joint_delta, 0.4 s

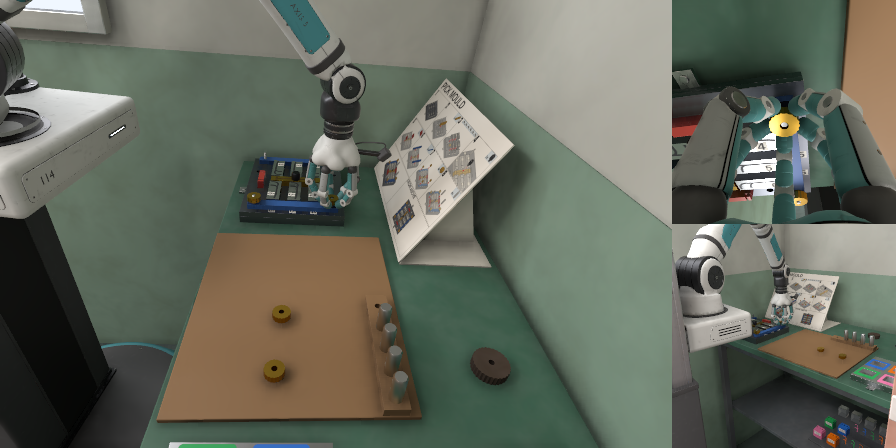R joints -25 41 99 0 40 170, 560 236 58, -1 0 -100, -82 -57 1, 24, tips 0 -19 145, 19 -5 146, 12 17 146, -12 17 146, -19 -6 146. Torso joints 707. Base. Camera 601 -517 502, -3 83 -56, 99 9 8

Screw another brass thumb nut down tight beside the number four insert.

R500500499498502364503t500498500i501500500m501501500r499501500l499500500 B500500500
